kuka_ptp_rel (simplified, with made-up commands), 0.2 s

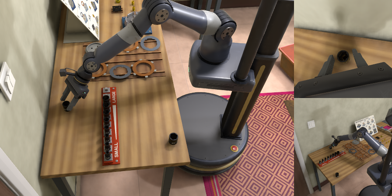R joints -29 66 51 21 23 151, 711 397 39, 49 44 -75, 67 -74 0, 54. Torso joints 512. Base. Camera 280 1109 1045, 7 -61 -79, -99 -12 1

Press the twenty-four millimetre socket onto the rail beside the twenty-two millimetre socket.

PTP_REL {A1 0.02, A2 0.17, A3 -0.03, A4 0.03, A5 -0.12, A6 -0.05}
GRIP(13.6)
